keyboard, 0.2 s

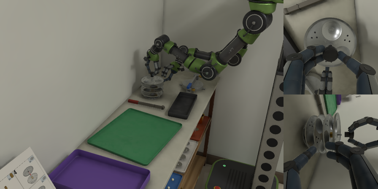R 166 849 1988, -69 26 -67, -19 -97 -18, 20, tips 0 -40 146, 12 -3 139, -12 -3 139. L 83 797 1911, 0 100 0, -70 0 71, 25, tips 0 22 145, 12 -21 146, -12 -19 146. Base. Camera 964, 1 45 89, 100 -2 0

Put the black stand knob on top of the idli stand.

R> x1 L> d1 f4 w1 x15
